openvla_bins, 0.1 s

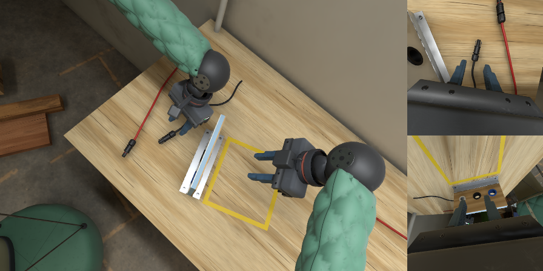R 123 72 598, -60 8 80, -36 86 -36, 40. L -69 -31 714, -39 50 77, -61 -77 19, 39. Camera 717, 13 -34 -93

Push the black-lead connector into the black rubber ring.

128 128 128 128 128 128 93 126 132 134 128 128 128 84
